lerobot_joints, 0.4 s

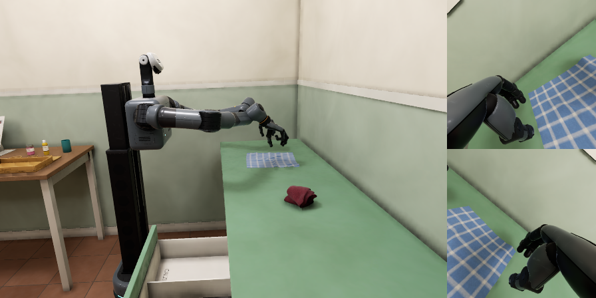R joints 81 35 -77 83 50 -62 70, 709 20 935, 7 4 -100, 99 11 7, 44, tips 17 16 124, 26 77 125, 6 77 124, -13 40 67. L joints 43 54 -33 96 43 -70 40, 697 281 934, 7 0 -100, -100 -3 -7, 44, tips 17 -16 124, 26 -77 125, 6 -77 124, -13 -40 67. Torso joints 588. Base. Camera 438 -1534 1338, -1 97 -26, 100 0 -4
{"right_j1.pos": 80.5, "right_j2.pos": 34.8, "right_j3.pos": -77.4, "right_j4.pos": 82.8, "right_j5.pos": 49.9, "right_j6.pos": -62.5, "right_j7.pos": 69.6, "right_grip.pos": 46, "right_thumb_x.pos": 16.8, "right_thumb_y.pos": 16.5, "right_thumb_z.pos": 123.6, "right_index_x.pos": 26.2, "right_index_y.pos": 76.6, "right_index_z.pos": 125.0, "right_middle_x.pos": 5.6, "right_middle_y.pos": 77.0, "right_middle_z.pos": 124.4, "right_ring_x.pos": -13.1, "right_ring_y.pos": 39.8, "right_ring_z.pos": 66.6, "left_j1.pos": 42.5, "left_j2.pos": 54.4, "left_j3.pos": -33.0, "left_j4.pos": 95.5, "left_j5.pos": 42.6, "left_j6.pos": -70.0, "left_j7.pos": 39.8, "left_grip.pos": 46, "left_thumb_x.pos": 16.5, "left_thumb_y.pos": -16.1, "left_thumb_z.pos": 123.7, "left_index_x.pos": 26.3, "left_index_y.pos": -77.0, "left_index_z.pos": 124.7, "left_middle_x.pos": 5.6, "left_middle_y.pos": -76.8, "left_middle_z.pos": 124.3, "left_ring_x.pos": -13.1, "left_ring_y.pos": -40.4, "left_ring_z.pos": 66.9, "t1.pos": 588.1, "forward.pos": 0.0, "left.pos": 0.0, "turn_left.pos": 0.0}

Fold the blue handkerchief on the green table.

{"right_j1.pos": 82.3, "right_j2.pos": 33.2, "right_j3.pos": -76.1, "right_j4.pos": 84.3, "right_j5.pos": 53.9, "right_j6.pos": -71.1, "right_j7.pos": 72.6, "right_grip.pos": 46, "right_thumb_x.pos": 16.8, "right_thumb_y.pos": 16.0, "right_thumb_z.pos": 123.5, "right_index_x.pos": 26.4, "right_index_y.pos": 76.0, "right_index_z.pos": 124.9, "right_middle_x.pos": 5.6, "right_middle_y.pos": 77.0, "right_middle_z.pos": 124.4, "right_ring_x.pos": -13.3, "right_ring_y.pos": 39.7, "right_ring_z.pos": 66.3, "left_j1.pos": 43.6, "left_j2.pos": 54.9, "left_j3.pos": -32.5, "left_j4.pos": 98.9, "left_j5.pos": 45.8, "left_j6.pos": -77.8, "left_j7.pos": 41.8, "left_grip.pos": 46, "left_thumb_x.pos": 16.8, "left_thumb_y.pos": -15.8, "left_thumb_z.pos": 123.2, "left_index_x.pos": 26.4, "left_index_y.pos": -76.7, "left_index_z.pos": 124.7, "left_middle_x.pos": 5.6, "left_middle_y.pos": -76.6, "left_middle_z.pos": 124.2, "left_ring_x.pos": -13.2, "left_ring_y.pos": -40.5, "left_ring_z.pos": 67.2, "t1.pos": 588.0, "forward.pos": 0.0, "left.pos": 0.0, "turn_left.pos": 0.0}
